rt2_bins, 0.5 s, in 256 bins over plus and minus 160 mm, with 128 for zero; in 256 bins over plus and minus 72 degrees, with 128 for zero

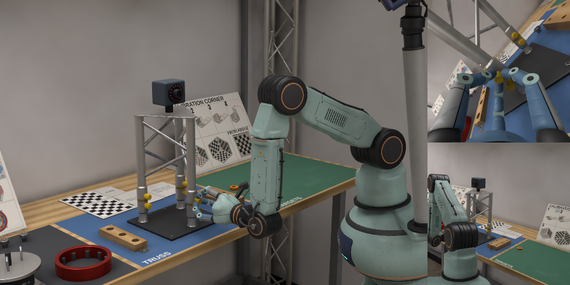R 495 -3 95, 69 -73 0, -12 -12 -99, 12, tips 0 -13 146, 12 7 146, -13 7 145. Base. Camera 487 1641 698, -2 -97 -25, -100 2 -1

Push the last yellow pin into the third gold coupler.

0 130 126 128 128 128 128 226 128 116 133 144 136 136 113 137 136 128 128 128
